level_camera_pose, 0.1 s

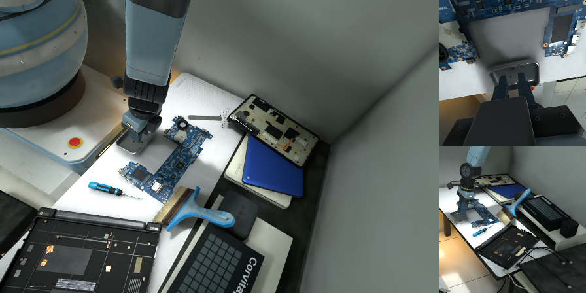R -133 549 383, -20 98 9, -45 -1 -89, 22. Camera 595, 14 82 55, 99 -17 0
R467637346480598509455499411022

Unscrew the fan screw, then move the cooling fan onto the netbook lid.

R474634350494600500447497415051
